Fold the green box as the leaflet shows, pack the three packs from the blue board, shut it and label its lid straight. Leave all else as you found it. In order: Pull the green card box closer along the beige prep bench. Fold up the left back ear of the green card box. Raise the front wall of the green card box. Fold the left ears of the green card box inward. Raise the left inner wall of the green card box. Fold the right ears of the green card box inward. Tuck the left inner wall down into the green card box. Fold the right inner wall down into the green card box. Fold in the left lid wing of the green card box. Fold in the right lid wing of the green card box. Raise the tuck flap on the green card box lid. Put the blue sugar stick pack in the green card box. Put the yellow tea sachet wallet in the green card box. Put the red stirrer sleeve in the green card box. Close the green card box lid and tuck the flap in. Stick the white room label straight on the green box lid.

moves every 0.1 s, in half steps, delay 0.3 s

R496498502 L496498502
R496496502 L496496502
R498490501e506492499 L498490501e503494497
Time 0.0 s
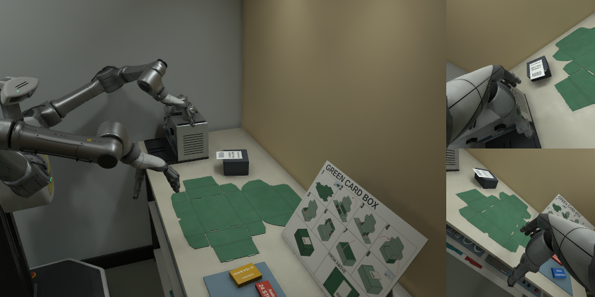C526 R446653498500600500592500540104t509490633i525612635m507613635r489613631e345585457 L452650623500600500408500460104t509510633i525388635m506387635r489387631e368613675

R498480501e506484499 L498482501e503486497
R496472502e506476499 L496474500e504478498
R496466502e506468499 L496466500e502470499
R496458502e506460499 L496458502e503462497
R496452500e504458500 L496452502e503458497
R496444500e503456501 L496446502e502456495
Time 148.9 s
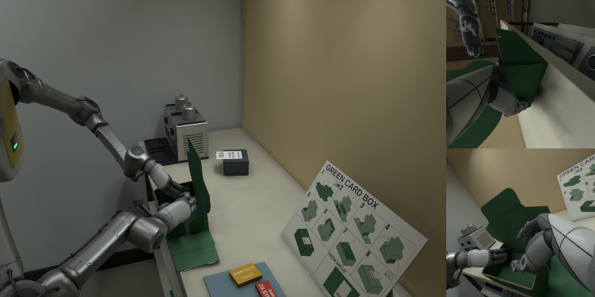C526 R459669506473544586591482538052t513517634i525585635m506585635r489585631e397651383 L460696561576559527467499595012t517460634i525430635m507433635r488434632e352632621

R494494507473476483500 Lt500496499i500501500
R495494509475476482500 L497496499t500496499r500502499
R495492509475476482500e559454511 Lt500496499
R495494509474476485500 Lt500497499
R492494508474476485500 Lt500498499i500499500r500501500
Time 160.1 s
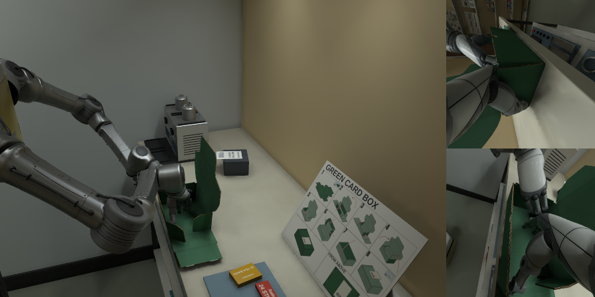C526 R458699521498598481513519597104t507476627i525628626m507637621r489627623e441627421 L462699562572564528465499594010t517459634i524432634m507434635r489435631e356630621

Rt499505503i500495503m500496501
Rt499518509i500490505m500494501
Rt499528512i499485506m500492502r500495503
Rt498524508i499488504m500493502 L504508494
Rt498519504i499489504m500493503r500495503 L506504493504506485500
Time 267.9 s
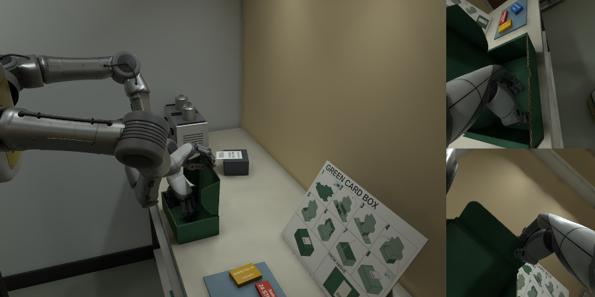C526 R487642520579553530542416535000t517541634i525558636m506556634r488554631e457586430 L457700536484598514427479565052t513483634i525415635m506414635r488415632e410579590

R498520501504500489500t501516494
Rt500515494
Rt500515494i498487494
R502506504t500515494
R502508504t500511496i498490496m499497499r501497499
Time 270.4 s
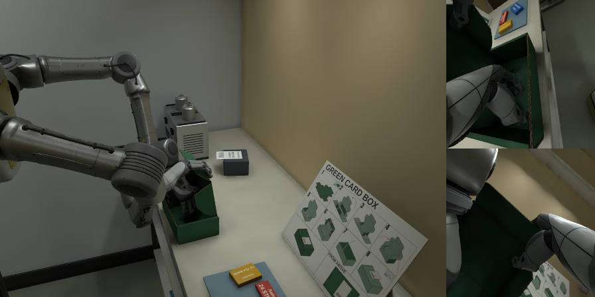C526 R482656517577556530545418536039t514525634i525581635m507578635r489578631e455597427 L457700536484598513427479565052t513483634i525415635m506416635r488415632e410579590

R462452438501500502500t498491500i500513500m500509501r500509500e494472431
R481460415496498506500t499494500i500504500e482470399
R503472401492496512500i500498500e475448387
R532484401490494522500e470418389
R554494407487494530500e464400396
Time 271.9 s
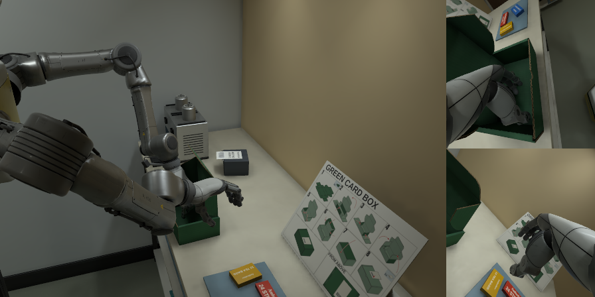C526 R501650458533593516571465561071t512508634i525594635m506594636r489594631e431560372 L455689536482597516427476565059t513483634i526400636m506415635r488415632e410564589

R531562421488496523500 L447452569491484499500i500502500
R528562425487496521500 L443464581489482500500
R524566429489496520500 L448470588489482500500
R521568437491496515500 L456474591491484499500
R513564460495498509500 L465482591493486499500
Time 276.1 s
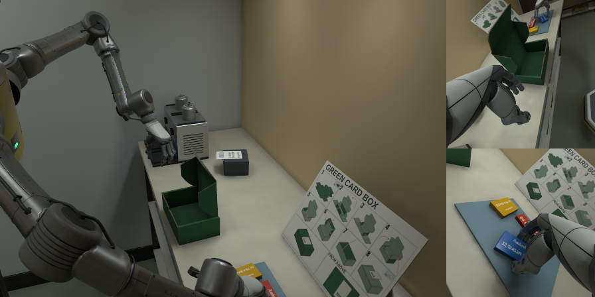C526 R513700423500600501572500569051t513517634i525583635m506585636r489583631e431601375 L434665574483599499413486548052t513483634i525415635m506415635r488415632e373549626

Rt500503500i500499500m500499500r500499500
Rt501509499i500496499
Rt501515498i499492499m500498499r500498500
Rt501515498m500497499
R496484502t501515498i499491499m500495499r500497499
R496464502t501515498
R491440510500502500500t501515498
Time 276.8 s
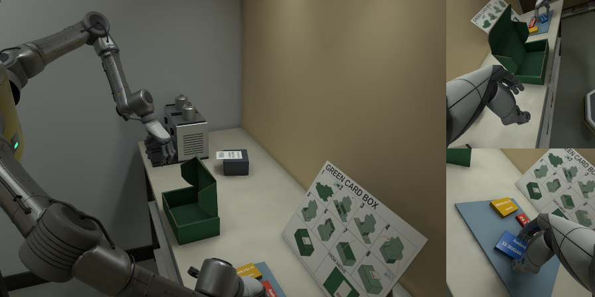C526 R513700423500600500572500569046t513519634i525580635m506581635r488581632e431601375 L434665573483599499413486548052t513483634i525415635m506415635r488415632e373549626

R477424527500504500500t501515497r500498500
R459428551500508500500t501515497
R442452573500512500500t501515497
R432470586501512502500t501515498
R429478587501512502500t501515498
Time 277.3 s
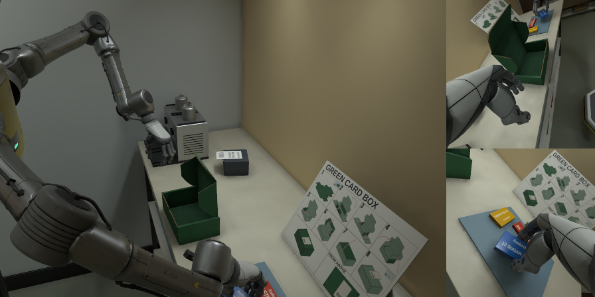C526 R508686428500600500574499567046t513519634i525580636m506581635r489581631e432585372 L434665573483599499413486548052t513483634i525415635m506415635r488415632e373549626

R430478585501512502500t501515498
R429476583498514501500t501515498e547432584
R429478583498514501500t501515498e534456568
R428482581498514501500t501515498e527480552
R429484583498512501500t501515498e524504546 L497498499
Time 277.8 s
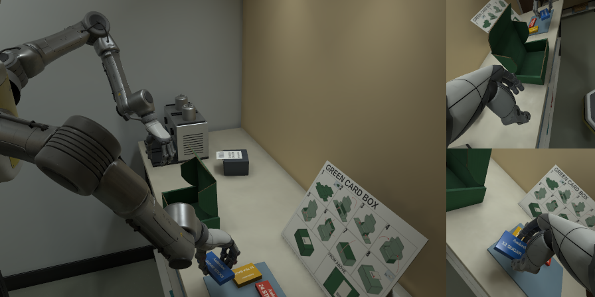C526 R490680451501600502582499557046t513519634i525580636m507581635r489581631e443562388 L435665574483598499413485548052t513483634i525415635m506415635r488415632e373549626

R432484586498512501500t501515497e524518540
R434490589498510501500t501515497e524538540
R438490594500510500500t501515497e525550542
R441494595500508500500t501515498e523566544
R445496595500508500500t500515498e526560561
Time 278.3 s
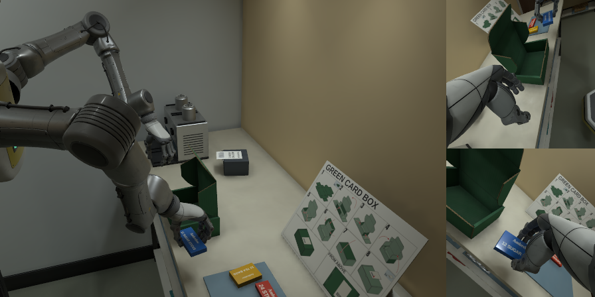C526 R472676473500600500588500547046t513519634i525580636m507581635r489581631e449563399 L435665574483599499413486548052t513483634i525415635m506415635r488415632e373549626

R448498596500508500500t500515498e530544585
R450498600502506499500t500515498e530532605
R460498600501506497500t500515498
R474500601499506498500t500515497
R495502596500504500500t500515497e508516599
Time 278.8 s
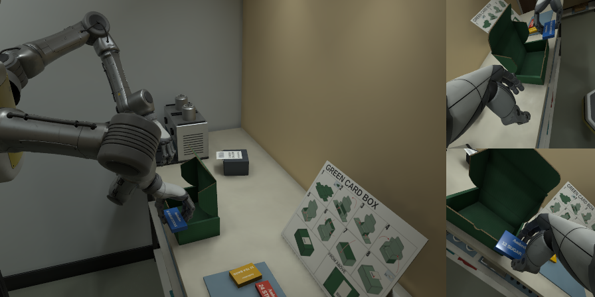C526 R458675499499600500592500540046t513519634i525580636m507581635r489581631e455575417 L435665574483599499413486548052t513483634i525415635m506415635r488415632e373549626

R522502586t500515497e503502584
R537500571t500515498
R536498552t500515498
R524496531t500515498
R509498511t500515498
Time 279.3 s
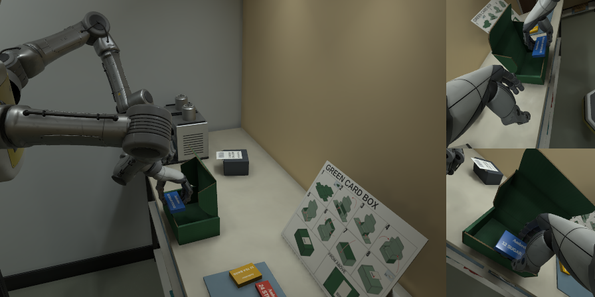C526 R459676523500600500593501537046t513519634i525580636m507581635r489581631e457579441 L434665574483599499413486548052t513483634i525415635m506415635r488415632e373549626

R502498499t500515497
Rt500515497
Rt500515497
Rt500515498
Rt500515498
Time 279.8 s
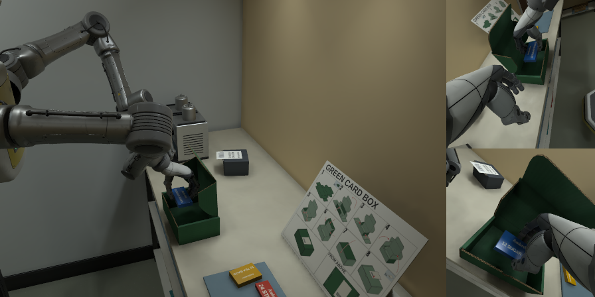C526 R463676528500600500593500537046t513519634i525580636m507581635r489581631e457579444 L434665574483599499413486548052t513483634i525415635m506415635r488415632e373549626

R499500494t500515498
Rt500515498
Rt500515497
R498498496t500515497
Rt500515497
Rt500515498
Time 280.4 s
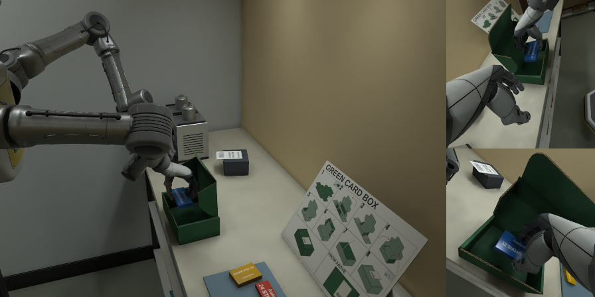C526 R463677527500600500593500537046t513519634i525580636m507581635r489581631e457579443 L434665574483599499413486548052t513483634i525415635m506415635r488415632e373549626

R509506501t500515498
R522518506t500515498
R528534510t500515498e497522519
R528550510t500515497
R518560505t500515497
R506562499t500515497
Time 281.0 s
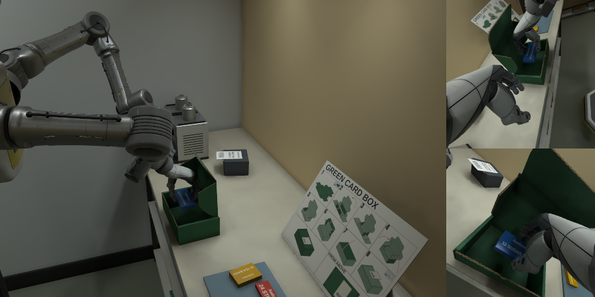C526 R467681528500600500593500537046t513519634i525580636m507580635r489581631e457582445 L434665574483599499413486548052t513483634i525415635m506415635r488415632e373549626

R498558496t500515498e491550510
R497552497t500515498
R497540499t500515498
R499526498t500515498
R499512498t500515497
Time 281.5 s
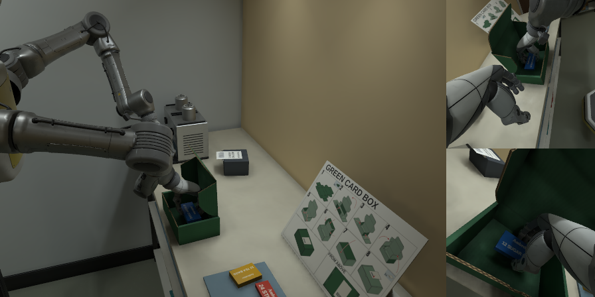C526 R469697529500600500593500537046t513519634i525580636m507580635r489581631e455594447 L434665574483599499413486548052t513483634i525415635m506415635r488415632e373549626

R497504497t500515497i500492498
Rt500515497
Rt500515498
Rt500514498i499493499m500496499
R499496498t500506500i500497500m500498500r500499500
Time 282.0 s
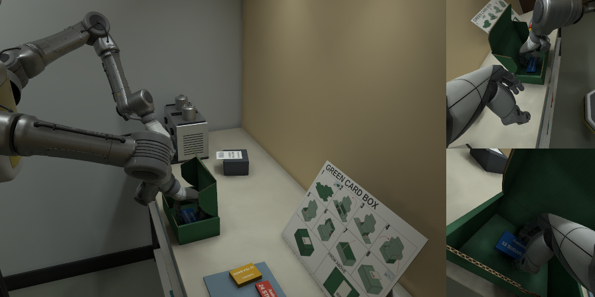C526 R469701529500600500593500537046t513519634i525580635m507580635r489581631e454598447 L434665574483599499413486548052t513483634i525415635m506415635r488415632e373549626

R499494498t500500499i500501500m500501500r500501500
R499492498t500499500
R497492499i500501500m500501500r500501500
R497484497t500499500i500501500m500501500r500501500
R497472497t500499500i500502500m500502500r500502500e504478500
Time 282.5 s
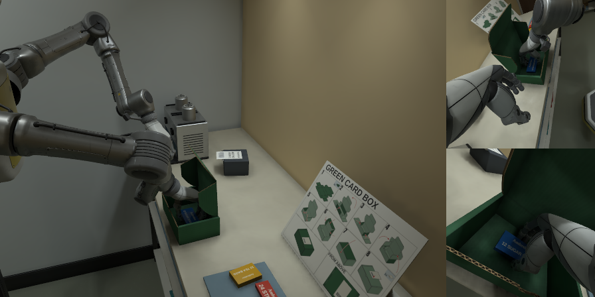C526 R469700529500600500593500537049t513517634i525581635m507582635r489582631e454598447 L434665574483599499413486548052t513483634i525415635m506415635r488415632e373549626

R498446496t499495500i500506500m500506500r500507500e509454501
R498420496t499493500i500509500m500509500r500510500e511438495
R486408487t498490500i500511500m500511500r500511500e511434484
R466412476i500509500m500511500r500509500e509434475
R444434457m500506500r500505500e505454467
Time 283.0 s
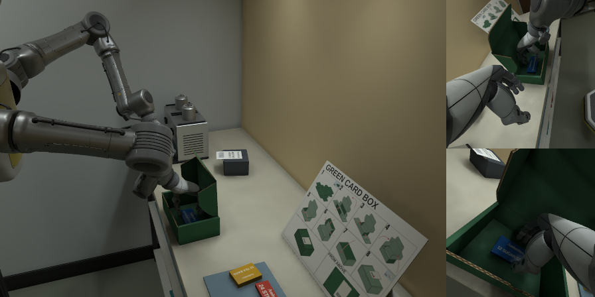C526 R469689529500600500593500537059t512512634i525587635m507588635r488589632e456588446 L434665574483599499413486548052t513483634i525415635m506415635r488415632e373549626

R427466438t500499500m500502500e503478455
R438486418e500494439
R469494402m500499500e496494421
R502496394e492484405
R528498394498498501500e487480399
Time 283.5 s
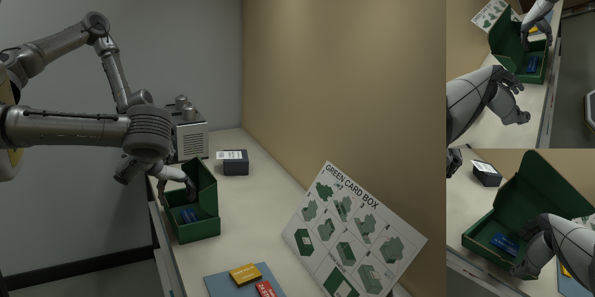C526 R456675516501600501593499537076t511505634i525596635m507597636r488597632e457579434 L434665574483599498413486548052t513483634i525415635m506415635r488415632e373549626

R543496397e479476396
R548496399499498503500e472472401
R555496405501496502500e468474409
R565496413500496500500e469472424
R577496426e474476439
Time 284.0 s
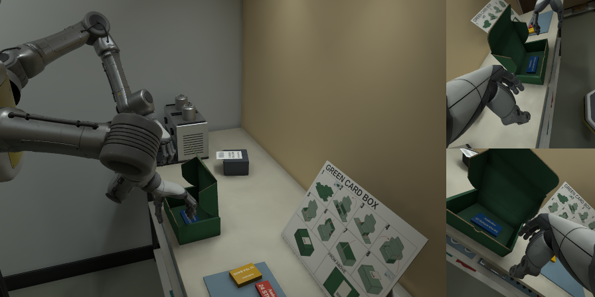C526 R463674489500600500592500538075t511505634i525596635m507597636r488597632e453573408 L435665574483599499413486548052t513483634i525415635m506415635r488415632e373549626

R588496436500498500500e480478459
R594496446500496500500e487480475
R598494454500496500500e494486492
R600492459499496498500e500492500
R601494461e505496511
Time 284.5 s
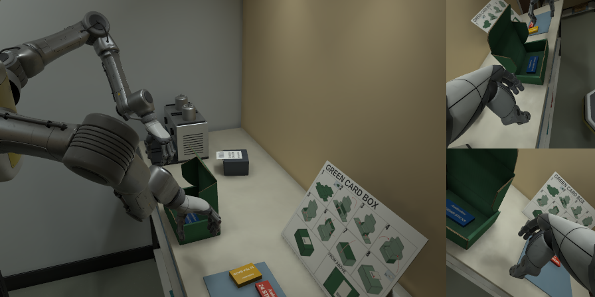C526 R485674470499600500591500542075t511505634i525596635m507596636r488597632e446567393 L435665574483599499413486548052t513483634i525415635m506415635r488415632e373549626

R597504463501498497500e511508519
R588516466502496499500e515526524
R563528475
R529542487499500498500
R505534496
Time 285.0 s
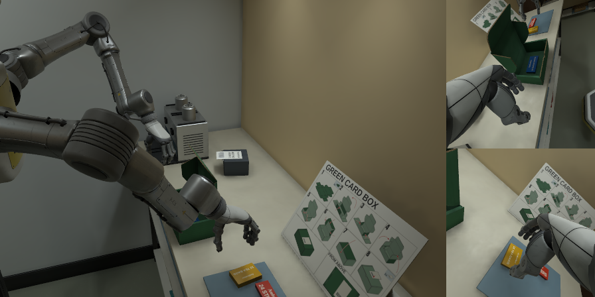C526 R511675460499600500589501545075t511505634i525596635m507596636r488597632e448567395 L435665574483599499413486548052t513483634i525415635m506415635r488415632e373549626

hold
R496500500
hold
hold
hold
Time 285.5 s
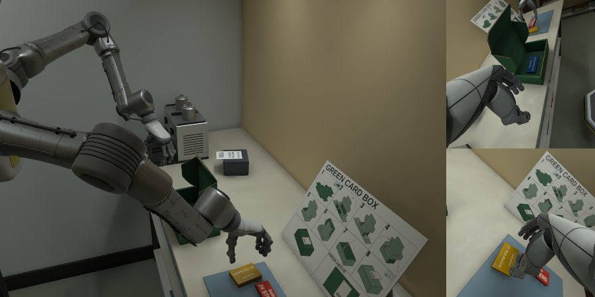C526 R516681459500600500589500545075t511505634i525596635m507596636r488597632e448573396 L435665574483599499413486548052t513483634i525415635m506415635r488415632e373549626

R496498502
R497496503
R497496503
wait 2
R497514499
R497532499t499496500i500504500m500504500r500504500
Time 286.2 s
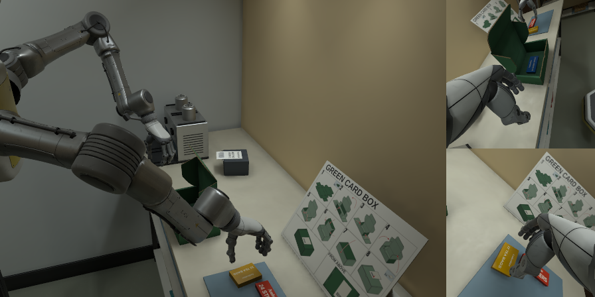C526 R515681459500600500589500545075t511505634i525596635m507596636r488597632e449573396 L435665574483599499413486548052t513483634i525415635m506415635r488415632e373549626

R497550499t499493500i500508500m500507500r500507500
R498558496t498490500i499510500m500510500r500510500
R497556499t499492500i499508500m500508500r500508500
R497548499m500505500
R497536499i500501500
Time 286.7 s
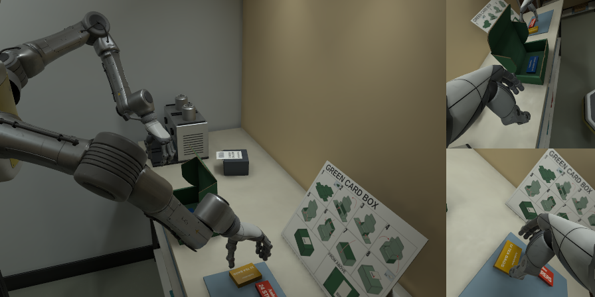C526 R515689459499600500589500545086t510500634i525603636m507602636r488603632e449582397 L435665574483599499413486548052t513483634i525415635m506415635r488415632e373549626

R497522499
R498510501
hold
hold
R497498499500498500500t500501500i500498500m500499500r500499500
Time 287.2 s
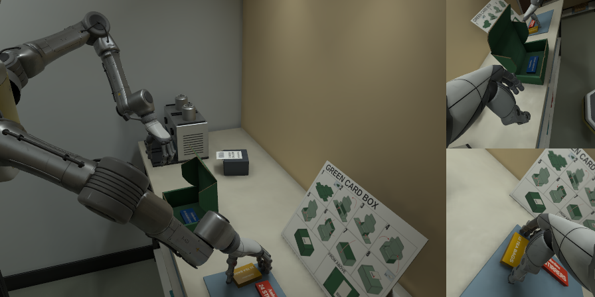C526 R516700459500600500589500545099t509494634i525608635m507608636r488609632e448591398 L435665574483599499413486548052t513483634i525415635m506415635r488415632e373549626

Rt501505500i500495500m500495500r500496500
R498498501
Rt501504500i500496500m500495500r500496500
Rt501504500i500496500m500495500r500496500
Rt501504500i500496500m500495500r500496500
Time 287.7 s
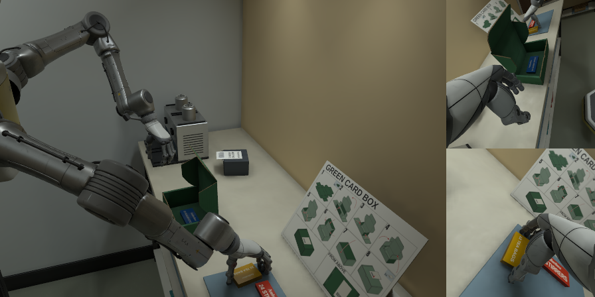C526 R516700459500600500589500546091t510498634i525604636m507606635r488606632e448592398 L435665574483599499413486548052t513483634i525415635m506415635r488415632e373549626

Rt501504500i500496500m500495500r500496500
Rt501504500i500496500m500495500r500496500
Rt501504500i500496500m500495500r500496500
Rt500499500i501500500m500495500r500496500
Rt500499500i500501500m500495500r500496500
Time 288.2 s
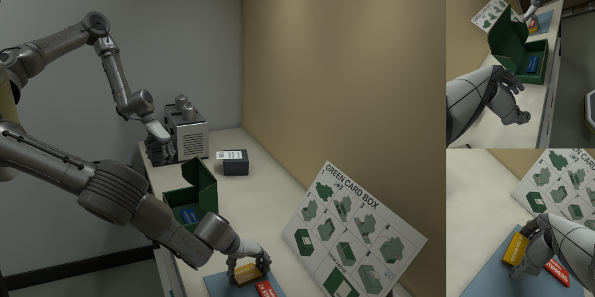C526 R516700459500600500589500546079t511504634i524598635m507599635r488599632e448592398 L435665574483599499413486548052t513483634i525415635m506415635r488415632e373549626

Rt500505500i500498500m500499500r500495500
Rt501513500i500494500r500497500
Rt501519500i500491500m500498500r500499500
R497494499t501517500
R497476499t501517500i499491500m500495500
R494452502t501516500e508452503
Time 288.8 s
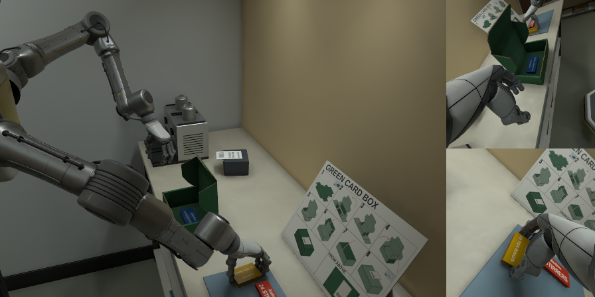C526 R516700459500600500589500546076t511504634i525596635m507597635r488596632e448592398 L435665574483599499413486548052t513483634i525415635m506415635r488415632e373549626

R475430508500502500500t501516500
R451420519t501516500
R425436528500504500500t501516499
R405460537t501516499
R398472542499504503500t501516500e499476498
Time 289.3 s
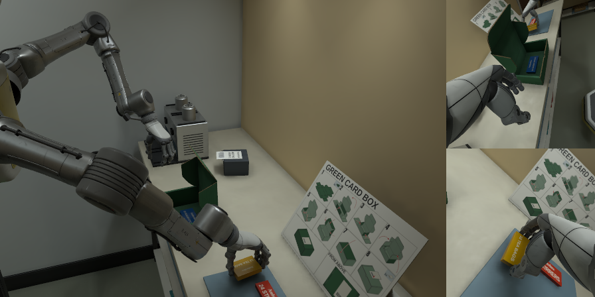C526 R513689460500600500589499545075t511505634i525596635m507596635r488597632e448579395 L435665574483599499413486548052t513483634i525415635m506415635r488415632e373549626

R396476542499504503500t500516500e503480507
R397476544499504503500t500516500e506488513
R397478549501504502500t500516500e510494518
R403480559500504500500t500516500
R410486569t500516500
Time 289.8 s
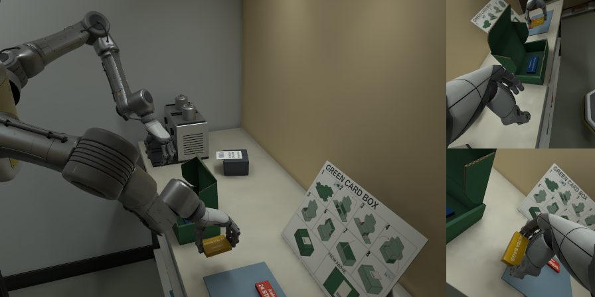C526 R488679470500600500591499541075t511505634i525596635m507596635r488597632e447573392 L435665574483599499413486548052t513483634i525415635m506415635r488415632e373549626

R422490582499502503500t500516499e533518571
R432494590499502503500t500516499e535518592
R442496597498502501500t500516499e533522606
R448498601500502500500t500516500e527524608
R463500601500502500500t500516500e520524607
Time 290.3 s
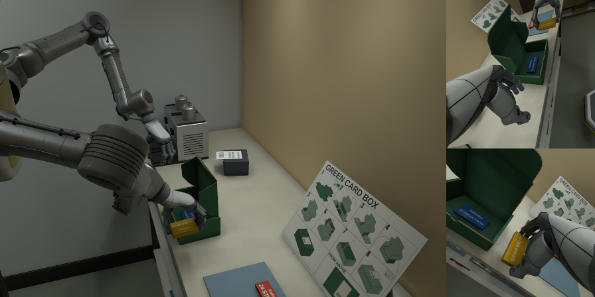C526 R465676487500600501592500538075t511505634i525596635m507596635r488597632e453576407 L434665574483599499413486548052t513483634i525415635m506415635r488415632e373549626

R479502598t500516500e513522601
R507498593t500516500e508506588
R529502583t500516500e503504577
R537500565t500516500e500500556
R530500544t500516499
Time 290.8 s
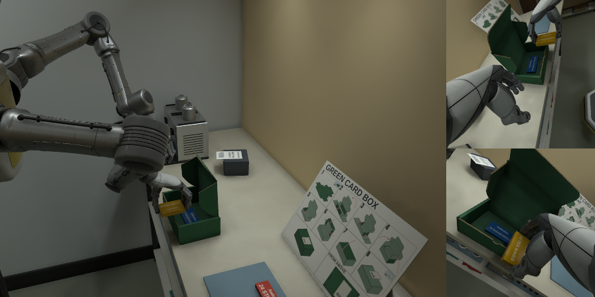C526 R456676514500600500593500537075t511505634i525596635m507596635r488597632e457581433 L434665574483599499413486548052t513483634i525415635m506415635r488415632e373549626

R518498521t500516499
Rt500516499
Rt500516500
Rt500516500
Rt500516500
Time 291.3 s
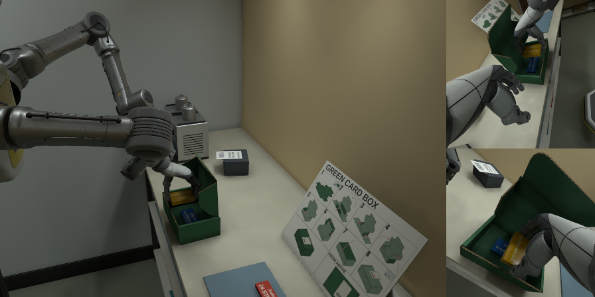C526 R463677527500600500593501537075t511505634i525596635m507596635r488597632e457581442 L435665574483599499413486548052t513483634i525415635m506415635r488415632e373549626

Rt500516500
R500500496t500516500
R499500494t500516500
Rt500516499
Rt500516499
Rt500516499
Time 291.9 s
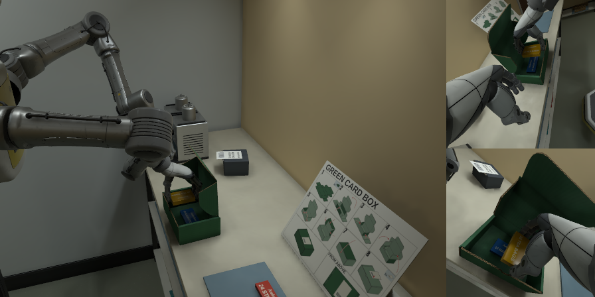C526 R463677527500600500593500537075t511505634i525596635m507596635r488597632e457581442 L434665574483599499413486548052t513483634i525415635m506415635r488415632e373549626

Rt499516500
R507506501t499516500
R523518508t499516500
R528538510t499516500
R524556509t499516499e494544516
R515564504t499516499e492550517
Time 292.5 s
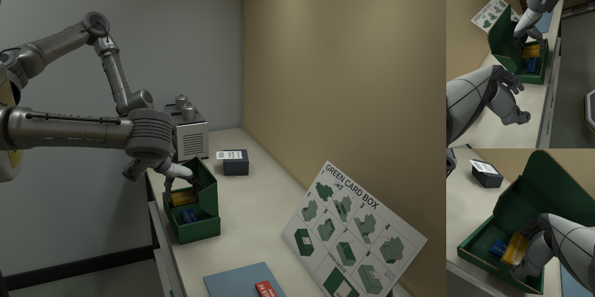C526 R465679528500600500593500537075t511505634i525596635m507596635r488597632e457583442 L434665574483599499413486548052t513483634i525415635m506415635r488415632e373549626

R506562499t499516499e491548515
R499554498t499516500
R497536499t499516500
R497520497t499516500
Rt499516499
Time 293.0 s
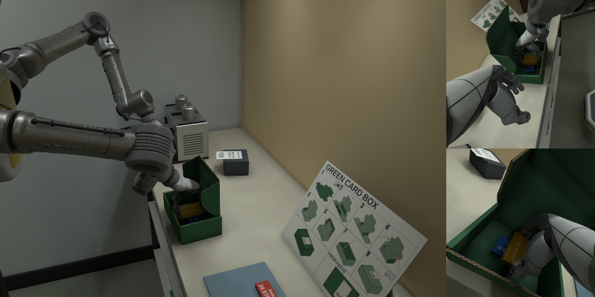C526 R469694529500600500593500537075t511505634i525596635m507596635r488597632e455594446 L434665574483599499413486548052t513483634i525415635m506415635r488415632e373549626

R498500496t499516499
Rt499516499
Rt499516500
Rt499508500i500496500m500498499r500499500
R499494498t500500501i500500501m500499500r500500501
R499492498t500499500i500501500m500501500r500501500
R497492499r500501500
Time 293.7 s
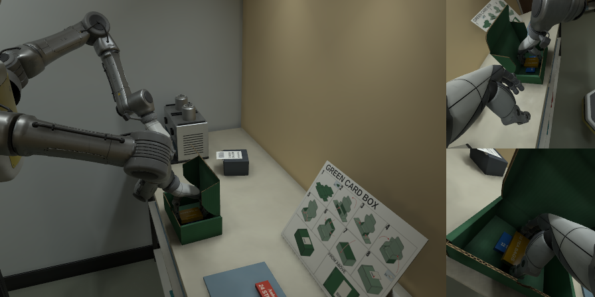C526 R469697529500600500593500537076t511505634i525596635m507596635r488597632e455597446 L434665574483599499413486548052t513483634i525415635m506415635r488415632e373549626

R497488499i500501499m500501500r500501499
R499478498t500499500i500501500m500502500r500502500
R498454496t499496500i500505500m500505500r500505500e507464497
R495426498t499494500i500506500m500507500r500507500e510442493
R481416486t499496500m500505500r500504500e510440483
